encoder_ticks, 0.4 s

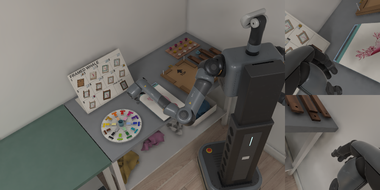R joints -43 21 -41 135 -43 -67 63, 292 -171 819, 1 1 -100, 92 -39 1, 96, tips 17 -13 122, 29 106 123, 6 107 125, -18 107 121. L joints -47 36 50 112 78 -66 -34, 219 634 901, -1 1 -100, -100 -4 1, 25, tips 17 -26 123, 25 -68 124, 6 -68 124, -13 -40 67. Torso joints 690. Base. Camera -1047 619 2252, 69 -1 -72, -12 -99 -10
1556,2289,1577,3579,1564,1280,2760,96,17,-13,122,29,106,123,6,107,125,-18,107,121,1517,2455,2622,3323,2934,1293,1665,25,17,-26,123,25,-68,124,6,-68,124,-13,-40,67,690,0,0,2048

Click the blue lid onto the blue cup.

1556,2289,1577,3579,1565,1281,2760,96,17,-13,122,29,106,124,6,107,125,-18,107,121,1548,2447,2506,3476,2761,1319,1899,26,17,-26,123,25,-69,124,6,-67,124,-13,-40,67,690,0,0,2048
